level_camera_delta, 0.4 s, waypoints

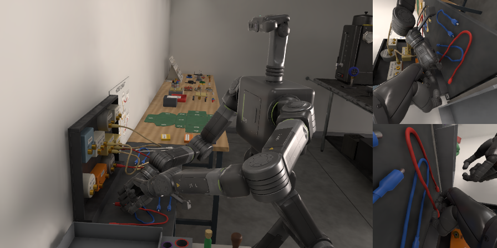R -213 669 1099, -71 70 6, -9 0 -100, 0, tips 17 37 105, 19 55 108, 6 43 65, -10 40 58, -21 40 52. L -166 599 976, -71 70 -9, 12 0 -99, 9, tips 18 -29 106, 18 -64 108, 6 -43 75, -10 -40 66, -21 -39 60. Base. Camera 1513, 1 29 96, 100 -4 0

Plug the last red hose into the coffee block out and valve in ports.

R503499545501526500500t501506498i500493497m500501498r500501498l500501499 L455516547501488501499t500500500i500500500m500500500r500500500l500500500 B500500500
